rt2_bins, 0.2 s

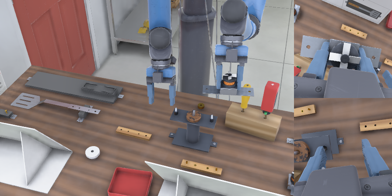R 465 -279 164, 38 -6 -92, -44 -89 -12, 68. L 602 -91 308, 43 -13 -89, -30 -95 0, 50. Base. Camera 1454 -437 1009, -77 8 -64, 15 99 -5

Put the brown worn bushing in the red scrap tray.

0 139 147 132 123 127 154 71 133 133 135 128 129 131 174 128 128 128
